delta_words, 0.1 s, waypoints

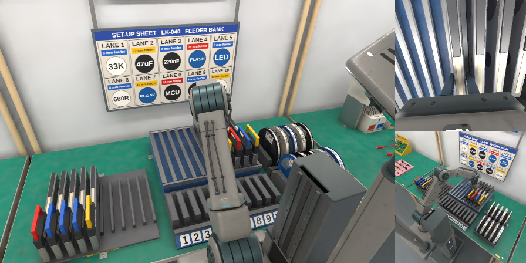R 64 728 948, 0 100 1, 96 0 29, 27. Base. Camera 827, 2 58 81, 100 -3 0

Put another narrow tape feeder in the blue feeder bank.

R left 1 up 39 away 1 tipaway 0 B500500500
